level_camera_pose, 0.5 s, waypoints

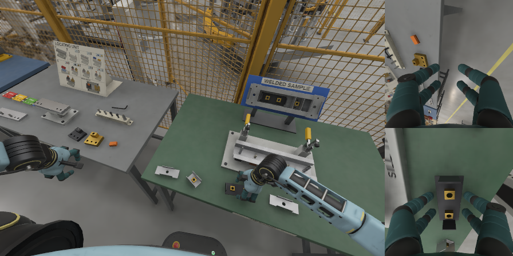R 213 663 205, -16 99 1, -14 -1 -99, 53, tips 19 -35 131, 19 35 131, -19 34 131, -19 -34 131. L -456 515 247, -26 92 31, -19 27 -94, 32, tips 19 24 131, 19 -24 131, -19 -24 131, -19 24 131. Base. Camera 1505, 0 77 63, 100 0 0
R553666301484599501486499401053t500500500i500500500m500500500r500500500 L386629312474592531481527406032t500500500i500500500m500500500r500500500 B500500500

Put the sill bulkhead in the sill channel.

R553659301485599502485499401054m500501500r500499500 Lm500501499r500500499
